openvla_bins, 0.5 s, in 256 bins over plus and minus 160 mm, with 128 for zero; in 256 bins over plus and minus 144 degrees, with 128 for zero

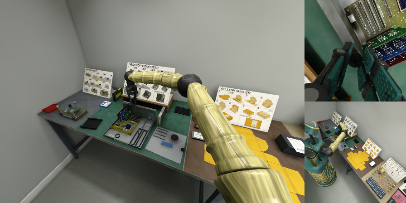R -169 -1 988, 0 82 58, -92 23 -32, 21. Base. Head -10 35. Camera 727, 0 -82 -57

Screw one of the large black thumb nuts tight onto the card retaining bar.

128 127 128 128 169 157 0 128 128 128 128 128
